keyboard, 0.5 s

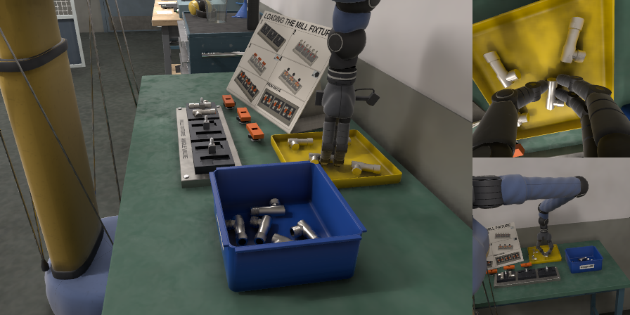R 226 430 815, 0 100 0, -17 0 -99, 13, tips 0 -17 176, 15 19 177, -15 19 178. Base. Camera 456, 0 47 88, 100 0 0

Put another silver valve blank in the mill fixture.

> a15 r38 w5 q1 x13
